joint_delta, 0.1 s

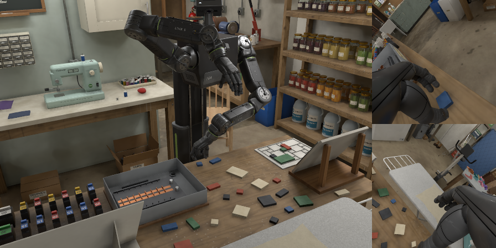R joints -13 128 23 116 100 -51 46, 490 -289 461, 0 0 -100, 100 0 0, 81, tips 13 -10 103, 18 89 104, 3 90 105, -11 90 102, -24 88 86. L joints 42 -6 -93 80 63 -54 -35, 235 -222 41, 0 1 -100, 47 88 1, 38, tips 12 -14 105, 20 -65 106, 5 -65 105, -8 -34 55, -18 -33 50. Torso joints 848. Base. Camera 1303 -1120 837, -73 56 -41, 62 78 -3

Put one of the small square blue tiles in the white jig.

L497496499490499505497501t500500500i500500500m500500500r500500500l500500500
